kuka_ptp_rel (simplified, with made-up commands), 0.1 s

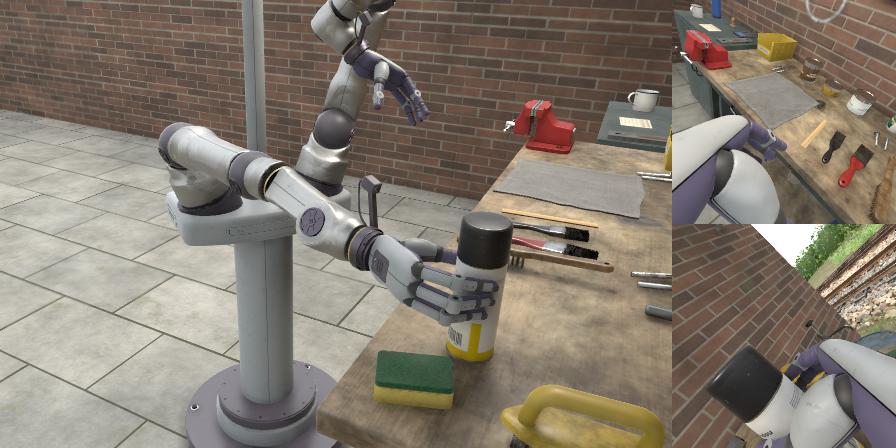R joints -10 83 23 -53 -9 118, 903 -28 116, 55 83 -10, 84 -55 1, 59, tips 18 15 137, 26 90 138, 5 90 138, -15 90 134. L joints -42 -1 115 118 -81 -12, 373 188 214, 72 -13 -68, 5 -97 24, 106, tips 17 12 136, 28 -115 137, 6 -116 138, -18 -116 134. Camera 1382 -500 473, -81 43 -41, 46 89 3

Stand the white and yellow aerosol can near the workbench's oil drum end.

R: PTP_REL {A1 -0.06, A2 -0.11, A3 0.10, A4 0.23, A5 0.05, A6 -0.21}
R: GRIP(59.4)
R: SET_thumb({thumb_x 0.1, thumb_y -4.6, thumb_z 0.0})
R: SET_index({index_x 0.0, index_y 2.6, index_z 0.1})
R: SET_middle({middle_x 0.0, middle_y 2.1, middle_z 0.1})
R: SET_ring({ring_x 0.0, ring_y 1.5, ring_z -0.1})
